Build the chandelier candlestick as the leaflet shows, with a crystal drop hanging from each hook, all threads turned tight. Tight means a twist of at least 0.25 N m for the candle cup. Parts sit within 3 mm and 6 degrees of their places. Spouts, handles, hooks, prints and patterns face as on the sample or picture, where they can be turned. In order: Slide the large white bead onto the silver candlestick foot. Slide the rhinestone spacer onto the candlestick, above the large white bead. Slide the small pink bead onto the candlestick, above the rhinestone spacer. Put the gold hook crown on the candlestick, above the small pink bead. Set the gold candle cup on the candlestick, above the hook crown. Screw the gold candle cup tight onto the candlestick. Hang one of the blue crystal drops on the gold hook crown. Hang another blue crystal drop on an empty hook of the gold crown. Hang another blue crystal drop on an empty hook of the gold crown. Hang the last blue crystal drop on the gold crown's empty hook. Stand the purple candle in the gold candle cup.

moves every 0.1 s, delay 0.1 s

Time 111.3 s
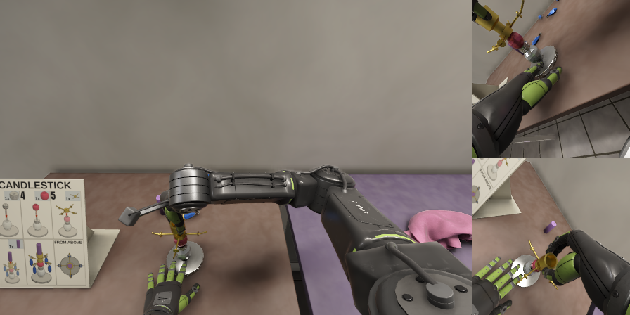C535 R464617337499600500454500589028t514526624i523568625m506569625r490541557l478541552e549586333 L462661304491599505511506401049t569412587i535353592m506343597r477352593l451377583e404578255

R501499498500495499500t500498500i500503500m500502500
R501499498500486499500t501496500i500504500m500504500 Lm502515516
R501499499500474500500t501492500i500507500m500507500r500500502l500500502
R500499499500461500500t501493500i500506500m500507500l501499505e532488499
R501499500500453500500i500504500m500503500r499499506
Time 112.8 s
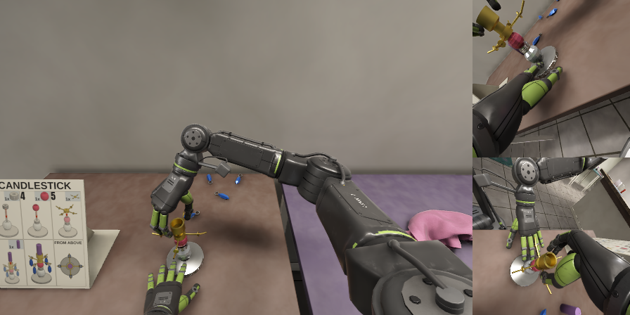C535 R464618337500600500440500420046t515516624i524577625m506577625r490540566l478539559e546580335 L462661304491599505511506401049t569412587i534354593m506343598r477352593l451377583e404579254

R500498498500470500500t501504500i500498500m500498500
R500499498500482499500t501510499i499495499m500495499r500500498l501500498
Rt500503500i500499499m500495499r500500501l501500500
Ri500499500m500495500r500500501 Lm503514516
Rt500498500i500501500m500501500l500500501
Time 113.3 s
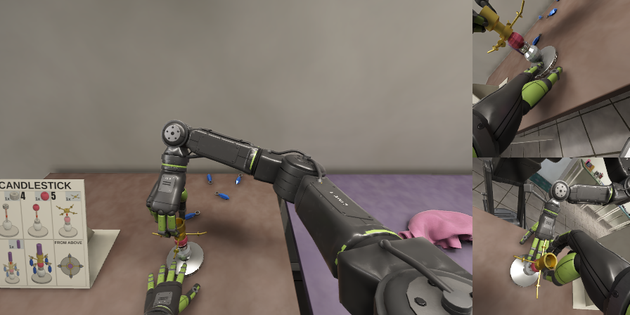C535 R464618337500600499477499403031t515524624i524571625m506570625r490540565l479539559e533579335 L462661304491599505511506401049t569412587i534354593m506343597r477352593l451377583e404579254

Rt501507499i500498500m500498499r500500499
Rt501516496i499493498m500494497r500500497l500500498 Li500501501m503514515
Rt502521495i499490498m500490497 Lm503513514
R500500499t501518495r500500497l501500497
Rt501513497i499494499m500492498r500500497l501501497 Lm503514514
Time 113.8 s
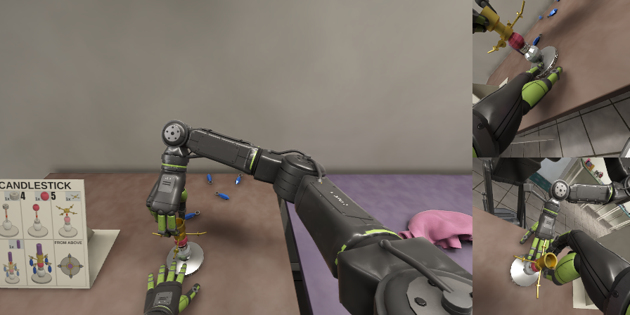C535 R464618337500600500476500403028t515526624i523569625m506569625r490540564l479539558e533579335 L462661304491599505511506401048t569412587i534355594m506343598r477352593l451377583e404579254

Rr500500497
Rr500500497l500500498 Li500500499m503513514
Rr500500497l500500498
R500500499500503500500t501516495i499493498m500491497l500500498 Li500500498
R499500500500520500500t502526491i499488497m500487495r500501498l500501498e519501501 Li500500498
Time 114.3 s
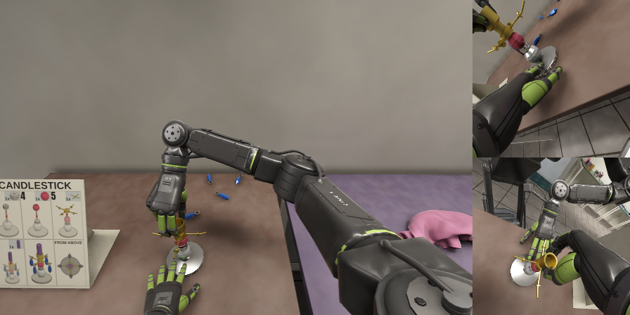C535 R464618337500600500476500403028t515526624i523569625m506569625r490540559l479540554e533579335 L462661304491599505511506401048t569412587i534354594m506343598r477352593l451377583e404579255

R499500500501539501500t503529489i499486496m500485494 Li500500497
R500500499500549501500t503533487i498484495m499483493r500501498l500501499 Li500499497
R500500499500551501500t503536485i497482495m499481493l500501499 Li500499496
R499500499500551500500t504537483i497481494m499480492r499501499 Li499501500
R499500499500550501500l500501499 Li500502503
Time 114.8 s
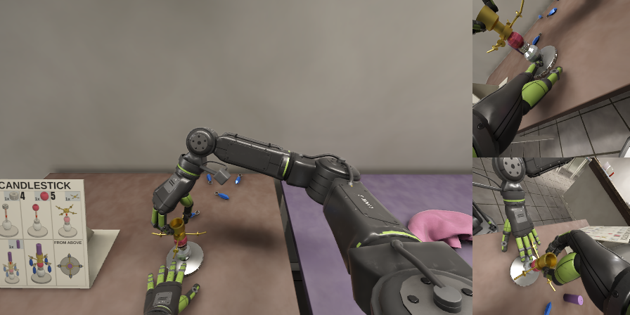C535 R464618337501600500416501446026t515527624i524568625m506568625r490541557l478541552e550581334 L462661304491599505512506401049t569412587i534353590m506342597r477352593l451377583e404579255

R499501499500548501500m500481492r499501499 Li500502505m502514515
R499501499499546501500t503535485i497483495m500482493r500501499e513508494 Li500501503
R498501499499547500500t503533487i497484495m500483493r500502499e501519494 Li500502504
R498501499499550500500t503531488i498485496m499484494 Li500500501m503515515
R498501499500551500500t503529489i498487496m499485494
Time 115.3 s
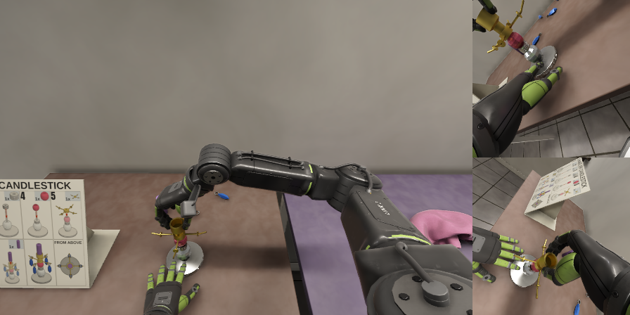C535 R464618337500600500405500531027t515527624i524568625m507568625r490543556l478542551e561584332 L462661304491599505512506401049t569412587i534354593m505343597r477352593l451377583e404578255

R498501499500549500500t502524492i498489497m499488496
R499500499500532500500t501510498i499496499m500495499 Li501500500
R500500499500509499500t501500500i500501500m501501500 Lm503514516
R500500499500493499500t501498500i500503500m501503500
R501499499500484499500t501496500i500505500m501505500
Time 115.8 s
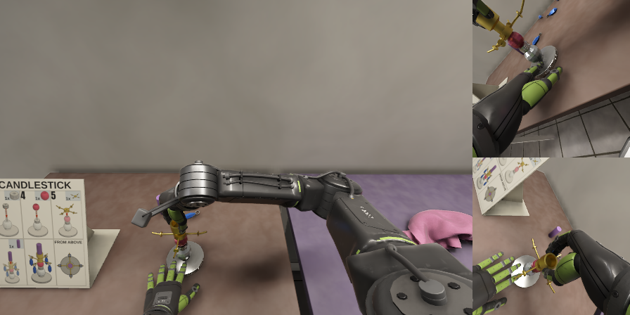C535 R464617337499600500434500575030t514524624i524569625m506570625r490543556l478542551e553589332 L462661304491600505511506401049t569412587i535353592m506342597r477352593l451377583e404578255

R501500499500471499500t501490500i500510500m500509500r500499502l500499503 Li500501501m502515516
R501500500500458499500i500508501m500508500r500497504
R500499501500452500500t500495500i500503500m500503500r500497505l501498506 Li500502502
R500498501500452500500i500499500m500499500r500499507l500499503e506487503 Lm502515516
R500498501500453500500t500501500r500500505l500500503
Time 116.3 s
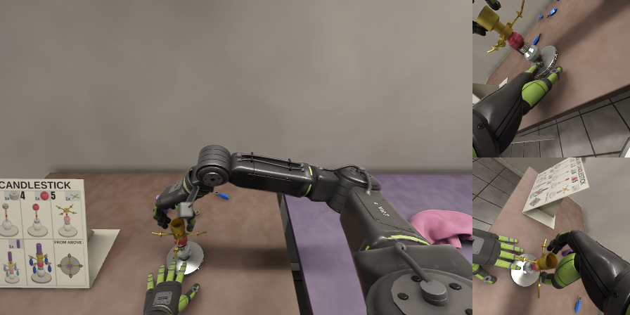C535 R464618337501600500402501518048t515515624i524578625m507578625r490540560l478540555e561585331 L462661304491599505512506401049t569412587i535354592m506343597r477352593l451377583e404578255

R499499501500452500500t500501500r500500504l500500502 Li500501502
R499499500500450500500
R499499499500449500500r500500502 Lm502515516
R499499499500449500500r500500501l501500501
R500499499501448500500e455490505
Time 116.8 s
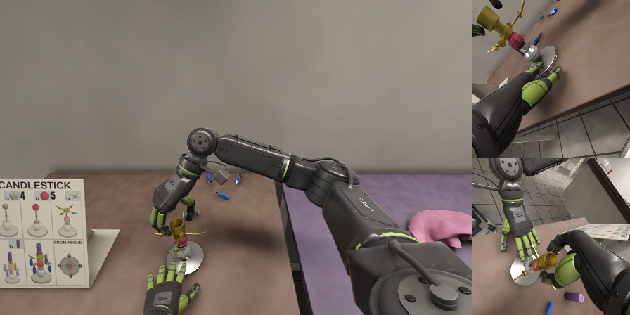C535 R464618337501600500425500433045t515516624i524576625m507577625r490540566l478540558e550583334 L462661304491599505512506401049t569412587i534354593m506343597r477352593l451377583e404578255

R500499499501455500500t500511500i500489500m500488500l501499502
R499498498500469500500t500512500
R500499498500483500500t500504500i500496500m500496500
R501499499501492500500t501506498i499499499m499499498r500500499l500500499
Rt502522493i498492497m499492495r500500497l500500497
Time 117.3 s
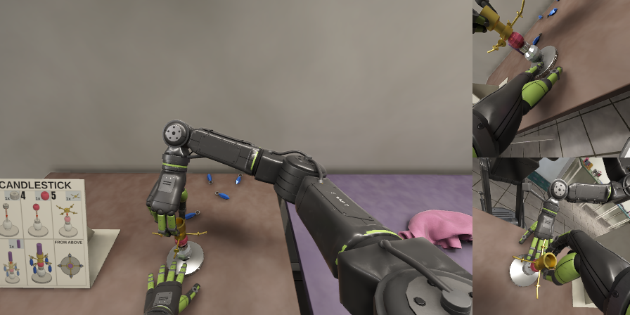C535 R464618337500600500476500403031t515523624i524570626m507570626r490540566l479539560e534579335 L462661304491599505511506401049t569412587i535354593m506343597r477352593l451377583e405578255

Rt503535486i498484495m499484493
R500499499t503535486i498483495m500483493r500500497l501500497 Li499502501
Rt504536485i498480494m500480493r500500497l501501497
Ri497479494
Rr500500497l500501498 Li500502502
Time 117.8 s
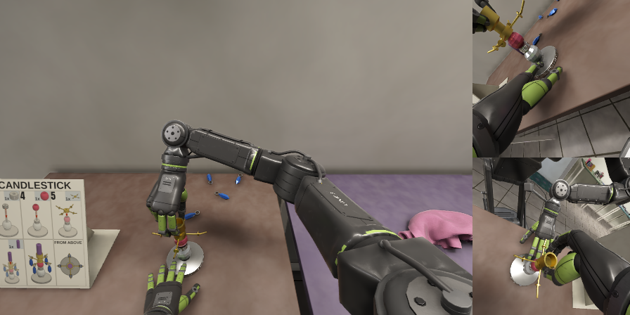C535 R464618337500600500477500403026t516527623i524568625m506568625r490540562l479540555e533579335 L462661303491599505511506401049t569412587i534354592m506343597r477352593l451377583e404578254

R500500499t503537484i497481494r500500497l500500498
R500503500t503536485i498482494m499482493l500500498 Li500502503
R500506500t503533487i498484495m500484494r500501497l500501498
R500506500t502531488i498485495m500485494l500501498 Li500502504
Rt502529489m500486494
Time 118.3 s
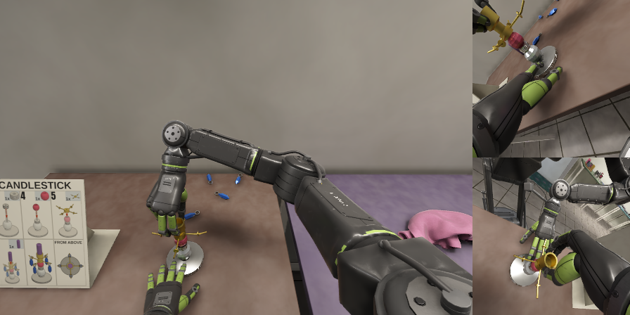C535 R464618337499600500477500403026t515527624i524568625m506568625r490541558l479541552e533580335 L462661304491599505512506401049t569412587i534354593m506343597r477352593l451377583e404579255

R500506500500500499500t502528490i498486496m500486495r500501499l500501499
hold
R500506500500503499500t502533487i498483495m500484494r499501499
R500506500500515500500r499501499
R500506500500528500500r499502499e527504501
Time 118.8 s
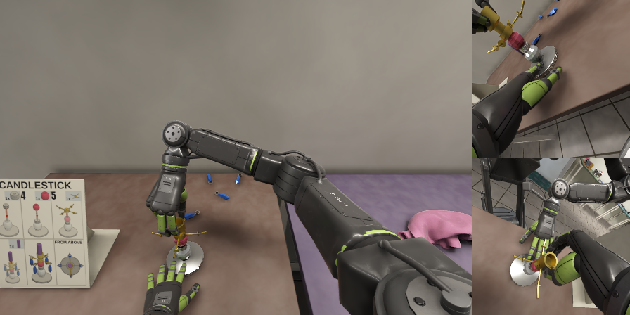C535 R464618338500600500473500404026t515527624i525568625m506568625r490542556l478542551e533580335 L462661304491599505511506401049t569412587i534354594m506343598r477352593l451377583e404578255

R500506500500534500500 Li501502503m501516515
R500506500500533500500
R499506500500522500500
R499506500t505531488i496484495 Li501501501m502515516
Lm502514515
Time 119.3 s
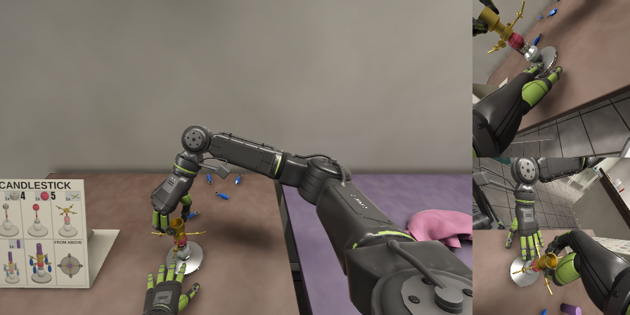C535 R463618338500600500432500427026t513527623i525567625m506568625r489543556l478542551e546581335 L462661304491599505512506401048t569412587i534355594m505344598r477352593l451377583e404578255

hold
R499506500500504499500
R499506500500524499500 Li502501500m503514515
R499506500500541500500t505533487
R499506500500531501500 Li502501499
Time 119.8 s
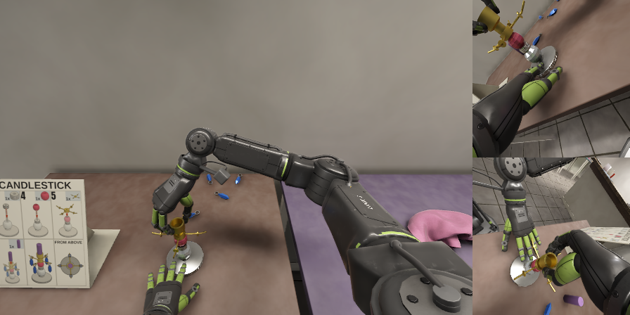C535 R464618338500600500417501444026t514526623i524568625m506568625r489543556l478542551e550581335 L462661304491599505511506401048t569412587i534355594m505343598r477352593l451377583e404578255

Li501500499
R499506500499503500500 Li502500498
Li502500497
Li502499496m502513514
R499506500500503499500 Li501499496
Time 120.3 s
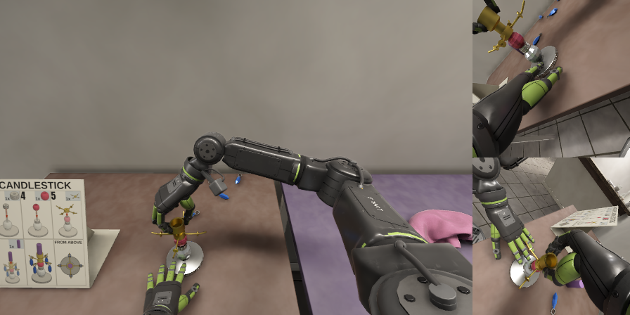C535 R464618337499600500408499461026t513527623i524567625m506568625r489543556l478542551e556582334 L462661304491599505512506401049t569412587i535354593m506343598r477352593l451377583e404579255

R499506500500519499500 Li500501499
R499506500500532499500 Li499501503
R499506500500525500500 Li499502504
R499506500500511500500 Li499501504m503514516
Rt508533487
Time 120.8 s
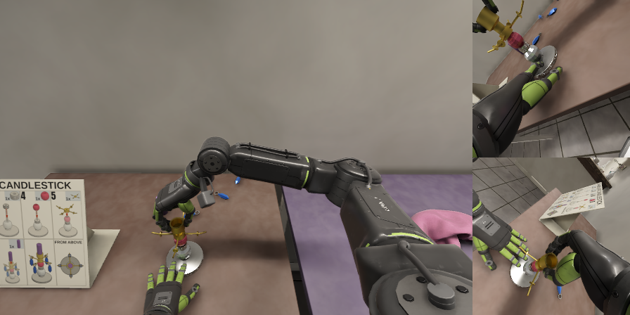C535 R463618337500600500400500492026t512527623i524567625m506568625r489543556l478542551e560581333 L462661304491599504512505401049t569412587i535354592m505343597r477352593l451377583e404579255

hold
R499505501500504500500t508531488m499484494 Li499500501m503513514
R499506501500519500500 Lm504512513
R499506500500532499500 Lm504511512
R499505501500526500500t508532487 Li499499499m504510511
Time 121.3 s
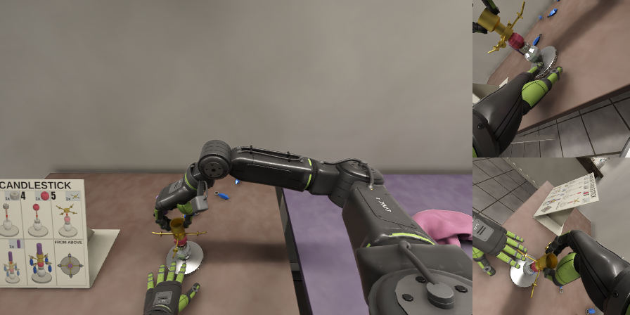C535 R463618337500600500401500510026t513526623i524567625m505568625r489543556l478542551e561581333 L462661304491599505512506401048t569412587i534354594m505344599r477352593l451377583e404578255

R499505501 Li500499498m504509510
hold
Rt510533487 Li500499498m504508508
R499505501499503499500e500497501 Li500499498m504507507
R499506501499513499500e498500501 Lm504506506
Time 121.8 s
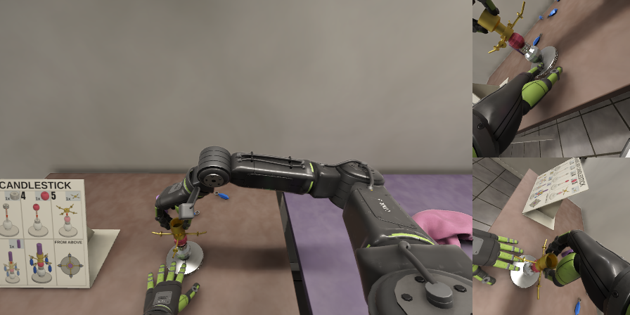C535 R463618337499600500403499526026t512526623i524567625m505568625r489543556l478542551e561582333 L462661304491599505512506401048t569412587i534355594m505344599r477352593l451377583e404578255

R499506501500521500500 Li500498497m504505505
R499505501500517500500 Lm504504504
R500505501 Li500498497m504503503
Lm504503502
Li501499497m504502502
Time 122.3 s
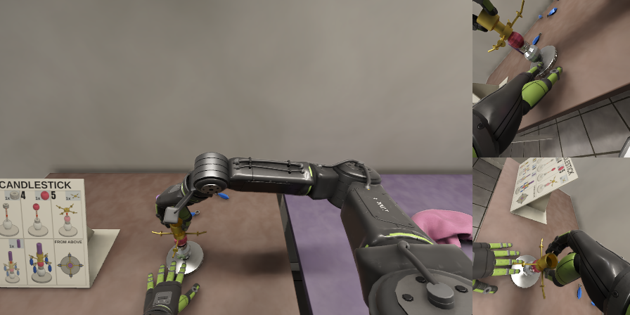C535 R463618337499600500411499545026t512526623i524567625m505568625r489543556l478542551e560582333 L462661304491600504512505401050t569412587i534353592m506342596r477352593l451377583e404578255

R500505501500502499500 Lm504502501
R500506501500507499500t511533487 Li501500498m504502501
R500506501500511499500 Li500500498m504501501
R500506501500509499500 Li500500498m503501500
Li500500497m503501500
Li501499497m503501500
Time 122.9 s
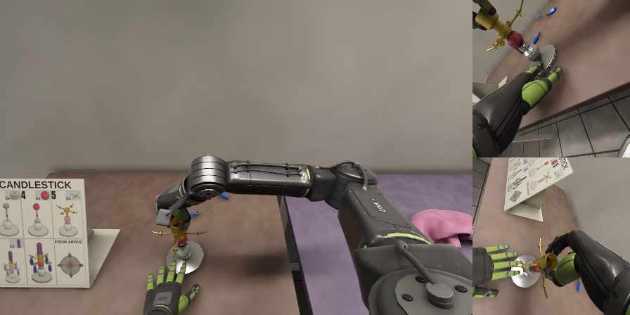C535 R463618338500600501416499554026t512526623i524566625m505568625r489543556l478542551e559583333 L462661304491600504512505401051t569412587i534352591m506341594r477352593l451377583e404578255

Li501500497m503501500
R500506501499503500500t512533487m500485495 Lm503501500
R500506501499508500500 Li500501501m503501500
R500506500499512499500 Li499502505
R500506500500509499500
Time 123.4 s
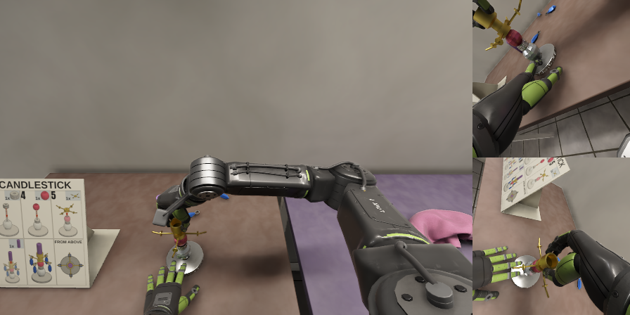C535 R463618338499600500419499559026t512526623i524566625m506568625r489543556l478542551e558583333 L462662303491600503512504401052t569412587i535351587m506339592r477352593l451377583e404579255

Li499503506
hold
Rt513532487 Li499504506
R500506500499502499500 Li500505507
R500506500499507499500 Lm503501500
R500506500499512499500 Li500505508m503501500
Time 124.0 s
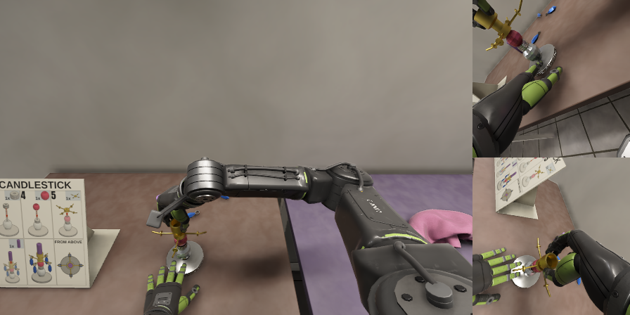C535 R463618338499600501423499563026t513526623i524566625m506568625r489543556l478542551e557584333 L462662303491600503512504401051t569412587i534352590m506340593r477352593l451377583e404579255

R500506500499510499500
Li499506508m503500499
Rt514532487 Li500505506m503500499
Lm503500498
R500505500500500499500t511525492i497489497m500489496 Lm503499497
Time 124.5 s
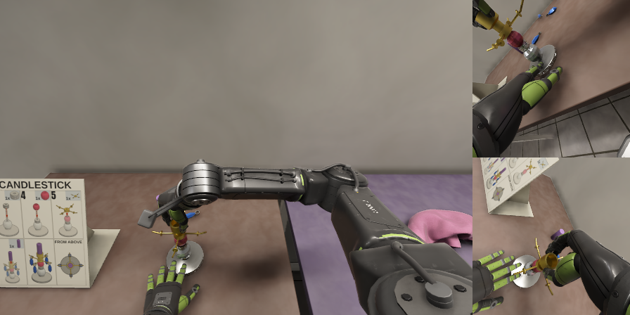C535 R463618338499600500429499570026t513526623i524566625m506568625r489543556l478542551e555584333 L462661304492600504512505401050t569412587i534353592m506341594r477352593l451377583e404579255

R500504500500495499500t504509498i499496499m500496499 Li500503505m503499497
R500504500499489499500t499499500i500501500m500501500 Lm503499496
R501503500499485499500t499497500i500503500m500503500
R501500500500485500500t499496500i500505500m500505500 L500502497i500506508m503499496
R500492499500491500500t500489500i500512500m500511500r500498504l501498503 L500490495
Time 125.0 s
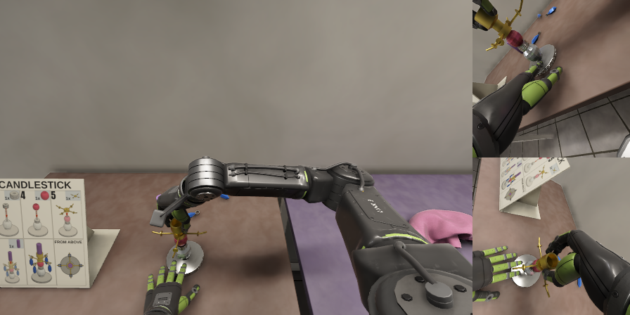C535 R463619337500600500419500559031t513523624i524568625m506570625r489543556l478542551e558583333 L462661303492600504512505401051t569412587i534352591m506340593r477352593l451377583e404579255

R500484499500497500500t501491500m500509500r500499503l500499503 L500476491i500507509
R500475498t502494500i500506500m501505500r500498507l501498506 L502467480i500505505m499501501
R500469498t502499500r500500504l500500504 L503465470i500498497m497502503
R500468497t501501501i500499501r500499503l500499502e495484505 L504470468i500495494
R500472497r500500502l500500502 L503478474i500495494
